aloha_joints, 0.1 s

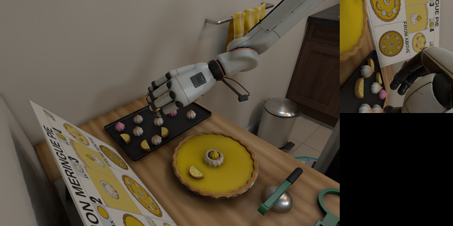R joints 47 31 105 -20 -27 -24, 600 -551 954, 19 -71 -68, 98 6 20, 36, tips 21 38 177, 30 95 178, 6 95 177, -18 96 173, -39 99 155. Torso joints 517. Camera 991 -122 1370, -56 -57 -60, -68 73 -6
[0.827, 0.548, 1.828, -0.353, -0.475, -0.418, 0.26, 0.021, 0.038, 0.177, 0.030, 0.095, 0.178, 0.006, 0.095, 0.177, -0.018, 0.096, 0.173, -0.039, 0.099, 0.155, 0.517]

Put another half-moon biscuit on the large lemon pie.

[0.936, 0.609, 1.745, -0.691, -0.548, -0.148, 0.27, 0.021, 0.038, 0.177, 0.030, 0.095, 0.178, 0.006, 0.095, 0.177, -0.018, 0.096, 0.173, -0.039, 0.099, 0.155, 0.517]
